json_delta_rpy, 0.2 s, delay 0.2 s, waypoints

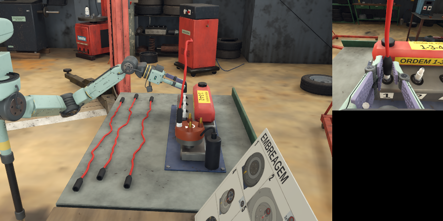R 863 326 136, 93 0 -36, 1 -100 2, 20. Base. Camera 869 -1044 573, -5 92 -38, 100 6 1

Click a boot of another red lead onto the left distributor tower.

{"arm": {"position": {"x": -38.8, "y": -22.2, "z": 10.0}, "rotation": {"roll": 0.0, "pitch": -0.5, "yaw": 0.0}, "grip": 0.25}, "base": {"forward": 0.4, "left": 0.2, "turn_left": 0.0}}
